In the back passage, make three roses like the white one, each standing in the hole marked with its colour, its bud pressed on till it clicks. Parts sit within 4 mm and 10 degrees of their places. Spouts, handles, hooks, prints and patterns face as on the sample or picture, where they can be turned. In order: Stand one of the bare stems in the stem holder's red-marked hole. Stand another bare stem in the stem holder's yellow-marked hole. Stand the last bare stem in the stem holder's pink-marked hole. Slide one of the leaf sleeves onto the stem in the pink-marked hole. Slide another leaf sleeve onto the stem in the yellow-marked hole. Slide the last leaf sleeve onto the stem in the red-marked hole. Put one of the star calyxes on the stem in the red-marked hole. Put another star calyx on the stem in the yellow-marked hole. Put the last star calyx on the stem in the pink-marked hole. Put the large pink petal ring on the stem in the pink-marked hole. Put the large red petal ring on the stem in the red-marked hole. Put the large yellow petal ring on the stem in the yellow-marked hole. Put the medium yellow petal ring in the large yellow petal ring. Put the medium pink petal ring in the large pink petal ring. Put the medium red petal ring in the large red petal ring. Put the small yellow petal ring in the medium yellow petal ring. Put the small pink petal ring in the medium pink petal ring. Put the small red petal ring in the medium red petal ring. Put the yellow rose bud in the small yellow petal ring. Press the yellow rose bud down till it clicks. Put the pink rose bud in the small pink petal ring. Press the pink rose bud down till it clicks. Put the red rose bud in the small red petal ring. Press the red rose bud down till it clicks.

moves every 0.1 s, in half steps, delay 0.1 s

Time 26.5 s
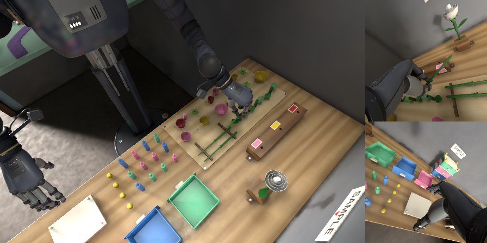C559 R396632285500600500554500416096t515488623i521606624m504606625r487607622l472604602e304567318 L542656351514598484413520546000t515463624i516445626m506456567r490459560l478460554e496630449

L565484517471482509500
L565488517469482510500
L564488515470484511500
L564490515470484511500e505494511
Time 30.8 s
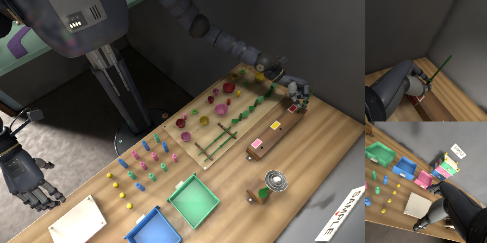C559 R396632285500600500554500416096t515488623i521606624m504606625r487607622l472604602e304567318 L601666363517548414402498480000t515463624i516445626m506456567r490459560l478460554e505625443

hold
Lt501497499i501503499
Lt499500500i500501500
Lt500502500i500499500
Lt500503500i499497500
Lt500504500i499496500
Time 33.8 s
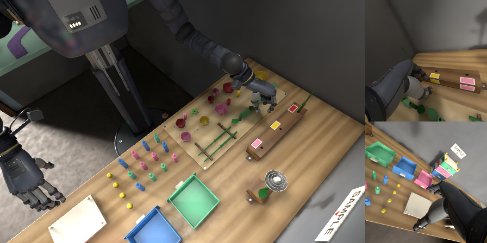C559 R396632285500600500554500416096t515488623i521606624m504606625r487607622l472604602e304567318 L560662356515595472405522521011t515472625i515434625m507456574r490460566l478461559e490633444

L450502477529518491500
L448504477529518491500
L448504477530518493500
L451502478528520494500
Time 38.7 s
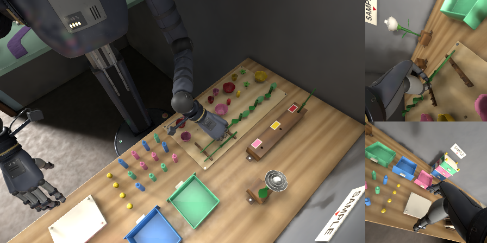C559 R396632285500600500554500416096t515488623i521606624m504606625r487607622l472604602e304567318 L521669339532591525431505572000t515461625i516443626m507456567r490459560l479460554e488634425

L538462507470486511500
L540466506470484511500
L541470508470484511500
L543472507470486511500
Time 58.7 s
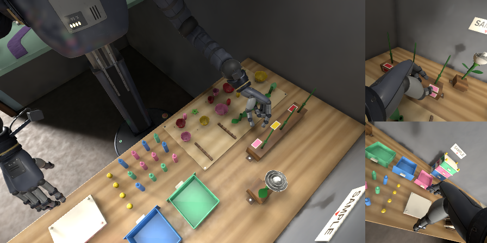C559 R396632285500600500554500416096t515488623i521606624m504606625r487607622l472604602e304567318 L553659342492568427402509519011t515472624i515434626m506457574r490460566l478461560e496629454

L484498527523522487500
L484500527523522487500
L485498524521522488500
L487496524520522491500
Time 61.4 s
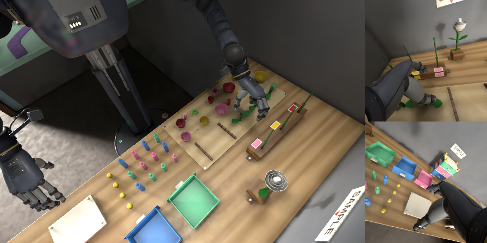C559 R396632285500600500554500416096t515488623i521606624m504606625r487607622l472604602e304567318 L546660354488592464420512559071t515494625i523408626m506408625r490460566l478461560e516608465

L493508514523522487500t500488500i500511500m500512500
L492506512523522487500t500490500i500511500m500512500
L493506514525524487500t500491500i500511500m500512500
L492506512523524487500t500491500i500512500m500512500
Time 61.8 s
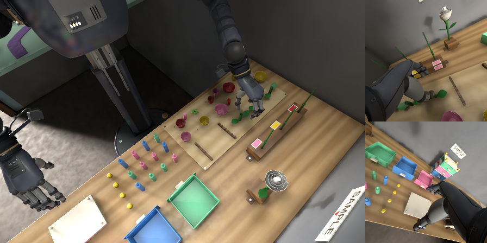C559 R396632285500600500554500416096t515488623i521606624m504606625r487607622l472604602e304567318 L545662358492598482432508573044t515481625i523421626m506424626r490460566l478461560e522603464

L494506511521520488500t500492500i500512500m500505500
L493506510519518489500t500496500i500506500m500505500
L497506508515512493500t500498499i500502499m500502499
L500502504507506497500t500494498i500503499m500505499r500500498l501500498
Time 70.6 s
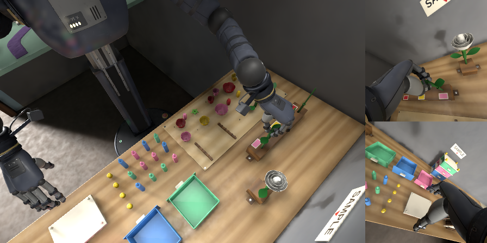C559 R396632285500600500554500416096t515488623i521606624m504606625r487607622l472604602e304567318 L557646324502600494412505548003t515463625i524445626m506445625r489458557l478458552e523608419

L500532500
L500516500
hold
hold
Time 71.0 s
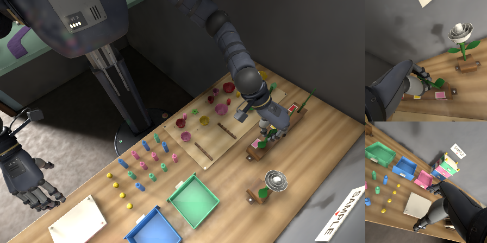C559 R396632285500600500554500416096t515488623i521606624m504606625r487607622l472604602e304567318 L557651324502600494412505548003t515463625i524445626m506445625r489458557l479458552e522610419

hold
Lt502495499i499503499m500501500
Lt500501500i500501500m500501500
Lt500502500i500499500m500498500
Lt500503500i500497500m500497500
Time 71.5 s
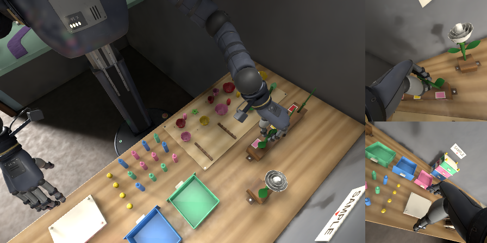C559 R396632285500600500554500416096t515488623i521606624m504606625r487607622l472604602e304567318 L557651324502600494412505548005t514464625i524444626m506445625r489458557l479458552e522610419

Lt500503500i500496500m500495500
Lt500507500i500491500m500492500r500500502l500501502
Lm500493500r500501504l500502503
Lt501504499l500501502
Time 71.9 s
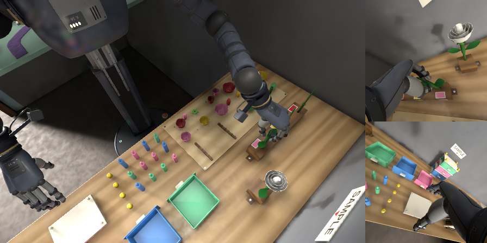C559 R396632285500600500554500416096t515488623i521606624m504606625r487607622l472604602e304567318 L557650324502600494412505548019t514470625i524436626m506437625r490458559l478459554e522610419

Lr500499504l501502503
Lr500499503l501502503
Lr500500502
Li500500499r500500502l500500502
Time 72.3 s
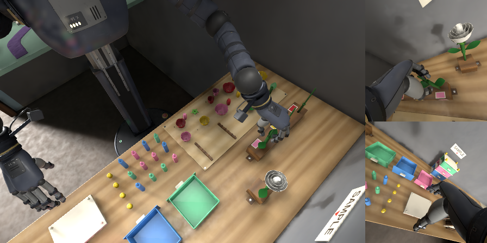C559 R396632285500600500554500416096t515488623i521606624m504606625r487607622l472604602e304567318 L557650324502600494412505548022t515471624i524434626m506435625r490458563l479462557e522610419

L500492500r500501501
L500476500r500501501
L500454500r500501501l501499501
L500430500
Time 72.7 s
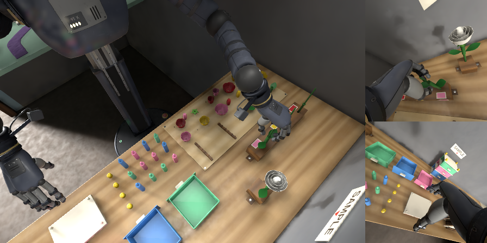C559 R396632285500600500554500416096t515488623i521606624m504606625r487607622l472604602e304567318 L557647324502600494412505548022t515471624i524435625m506435625r490459564l478461558e523609419

L493420510r500501501l500500501
L482420523501500502500l500500501e519476513
L474450545501502502500r500501501e517484538
L474494569501506502500e513496571
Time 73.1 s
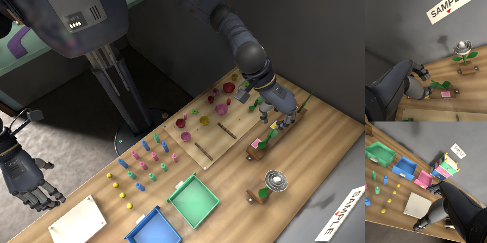C559 R396632285500600500554500416096t515488623i521606624m504606625r487607622l472604602e304567318 L554630329502600494413505548022t515471624i524434625m506435625r490460566l479461560e527604423

L486532585503510501500
L508550584503514501500
L522558582503518503500
L526560581503518503500
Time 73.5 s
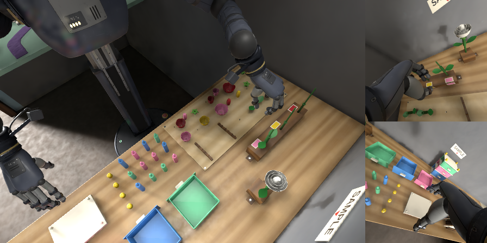C559 R396631285500600500554500416096t515488623i521606624m504606625r487607622l472604602e304567318 L554639347501600496418503557022t515471624i524434625m506435625r490460566l479461560e528603444

L525560579504518500500
L523560580504518500500
L525560579503518501500
L524558577503516501500
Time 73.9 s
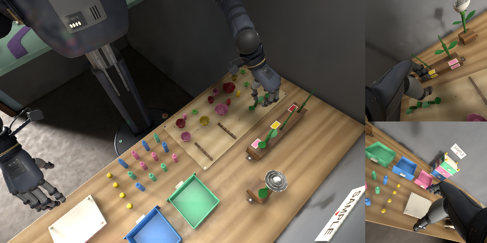C559 R396632285500600500554500416096t515488623i521606624m504606625r487607622l472604602e304567318 L559652364500600498426501568022t515471624i524434625m506435625r490460566l479461560e528595461

L521554570503512501500
L519544555
L513532538500502500500
L506520524
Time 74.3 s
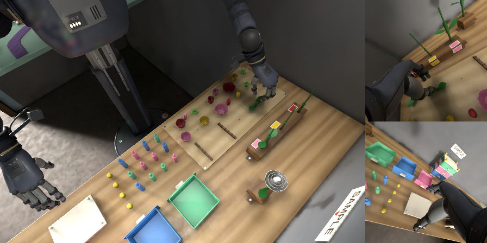C559 R396631285500600500554500416096t515488623i521606624m504606625r487607622l472604602e304567318 L563662376499600499430500572022t515471624i524434625m506435625r490460566l479461560e527589468

L502512510
L502504504
hold
hold
hold
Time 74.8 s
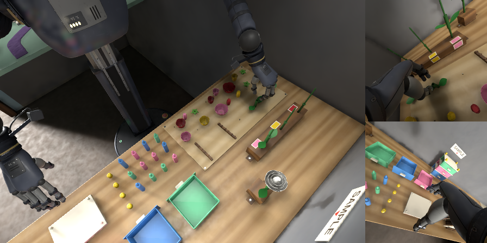C559 R396632285500600500554500416096t515488623i521606624m504606625r487607622l472604602e304567318 L563664378499600499430500572022t515471624i524434625m506435625r490460566l479461560e527588470

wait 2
Le484528503
Le469552505
Le460564505
Le458566499
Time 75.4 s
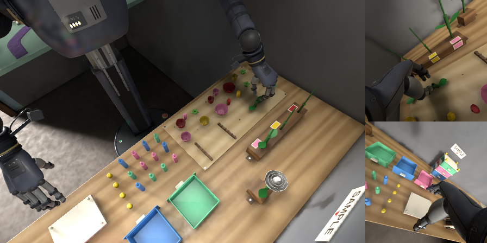C559 R396632285500600500554500416096t515488623i521606624m504606625r487607622l472604602e304567318 L563664378499600499430500572022t515471624i524434625m506435625r490460566l479461560e522597471

Le453568493
Le450570486
Le446570478
Le443570471
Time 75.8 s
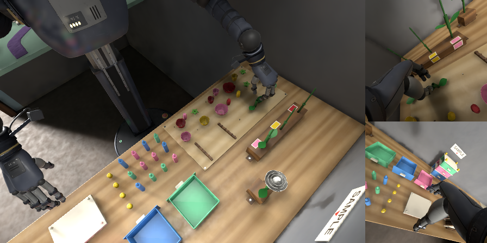C559 R396632285500600500554500416096t515488623i521606624m504606625r487607622l472604602e304567318 L563664378499600499430500572022t515471624i524434625m506435625r490460566l479461560e511612468

Le443566462
Le443562456
Le444558449
Le443554442
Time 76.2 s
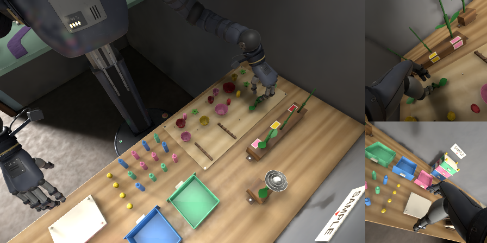C559 R396632285500600500554500416096t515488623i521606624m504606625r487607622l472604602e304567318 L563664378499600499430500572022t515471624i524434625m506435625r490460566l479461560e499625459

Le445546437
Le459530448
hold
hold
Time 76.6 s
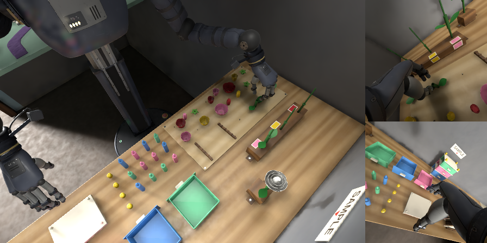C559 R396632285500600500554500416096t515488623i521606624m504606625r487607622l472604602e304567318 L563664378499600499431500572022t515471624i524434625m506435625r490460566l479461560e491632450

hold
hold
hold
hold
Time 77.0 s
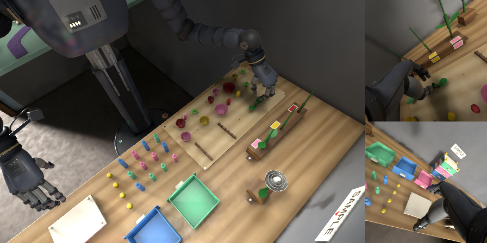C559 R396632285500600500554500416096t515488623i521606624m504606625r487607622l472604602e304567318 L563664378499600499430500572022t515471624i524434625m506435625r490460566l479461560e490632449

L500512500
L501526502502500499500
L502536499
L502540499
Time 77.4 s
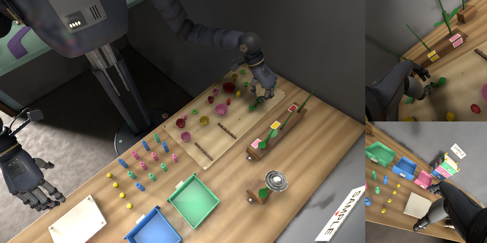C559 R396632285500600500554500416096t515488623i521606624m504606625r487607622l472604602e304567318 L563667378500600500430500572022t515471624i524434625m506435625r490460566l479461560e490632449

L502534499
L500526500
L498514501
hold
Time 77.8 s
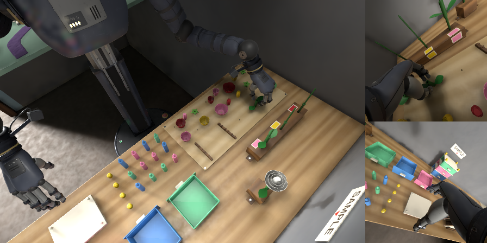C559 R396632285500600500554500416096t515488623i521606624m504606625r487607622l472604602e304567318 L563674378500600500430499572022t515471624i524434625m506435625r490460566l479461560e489633449

hold
hold
Lt500496500i500504500m500505500
hold
Lm501505500
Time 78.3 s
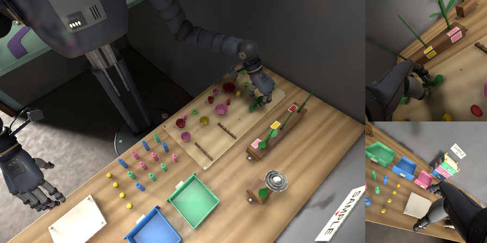C559 R396632285500600500554500416096t515488623i521606624m504606625r487607622l472604602e304567318 L563674378500600500430500572018t515470624i524436625m506437625r490460566l479461560e488633449

Lt500497500i500504500m501505500
Lt500497500i500504500m500505500
Lt500497500i500504500m500505500
Lt500497500i500504500m500506500
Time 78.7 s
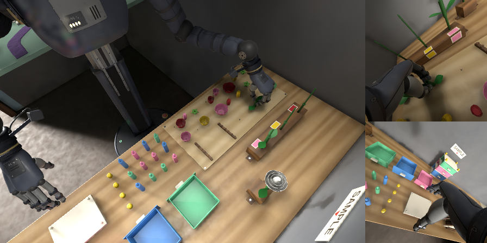C559 R396632285500600500554500416096t515488623i521606624m504606625r487607622l472604602e304567318 L563674378500600500430500572008t515466624i524442625m506444626r490460566l479461560e488633449

Lt500496500i500504500m500506499
Lt500501500
Lt500496499i499501500m500501499r500500499l500500499
Lt500492498i498502499m500501499r500500497l501500497
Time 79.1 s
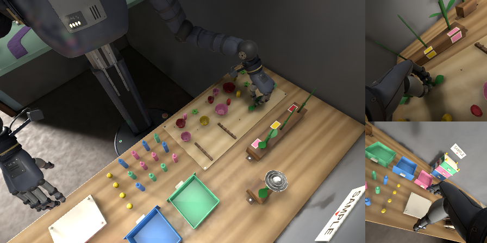C559 R396632285500600500554500416096t515488623i521606624m504606625r487607622l472604602e304567318 L563674378500600500430500572005t515466625i524444626m506448625r490460566l479461560e488633449

Lt500491497m500500499
L500492500t501492498i499504499m499503499r500500497
L500478500i499506498r500500497l501500497
L502456499
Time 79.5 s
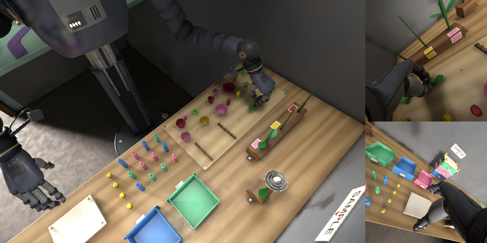C559 R396632285500600500554500416096t515488623i521606624m504606625r487607622l472604602e304567318 L563673378500600500430500572003t515463624i524442626m506448625r490460563l479461557e488633449

L501434497500502500500m500502499r500500497
L502416490t501496499i499505499m501500500r500499498l500499498
L505406482500502500500l500499499e535490480
L506402475500502500500r500498499
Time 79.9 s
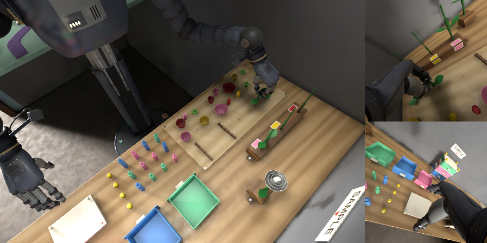C559 R396632285500600500554500416096t515488623i521606624m504606625r487607622l472604602e304567318 L563658377500600500431500573003t515464624i524443626m506448625r490460560l479460554e492631449

L508402470500504500500t500495499
L508404465
L508404465500504500500
L509414461501504502500
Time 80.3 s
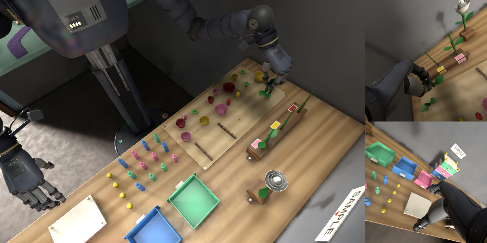C559 R396632285500600500554500416096t515488623i521606624m504606625r487607622l472604602e304567318 L566634369500600500433500574003t515464625i523443626m507448625r490458559l479460554e505626440

L511428456
L512452453500502500500
L512478453
L509494461t501494498
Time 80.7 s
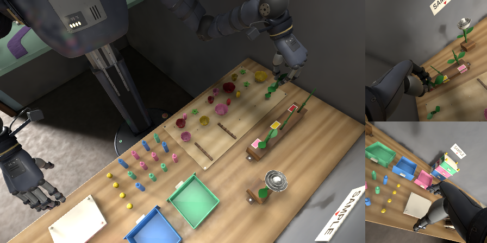C559 R396632285500600500554500416096t515488623i521606624m504606625r487607622l472604602e304567318 L568623361500600500434500576003t515464625i523443626m507448625r490458559l479460554e513621432

L506498471i499505498
L504498480
L504500485l500499500
L502500490
